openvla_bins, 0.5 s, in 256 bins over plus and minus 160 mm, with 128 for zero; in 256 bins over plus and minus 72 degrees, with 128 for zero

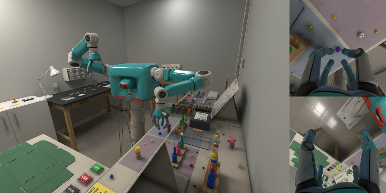R -333 -173 949, 5 95 30, 85 12 -52, 126, tips 0 -73 123, 72 0 123, 0 72 123, -72 0 123. L 99 185 849, 3 96 29, -46 27 -85, 32, tips 0 22 123, 22 0 123, 0 -23 123, -23 0 123. Base. Camera 496, -5 -95 -29

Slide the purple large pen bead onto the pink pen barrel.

128 128 128 128 128 128 255 128 128 128 128 128 128 128 128 128 128 128 128 126 142 136 128 127 128 64 128 128 128 128 128 128 128 128 128 128 128 128 128 128 128
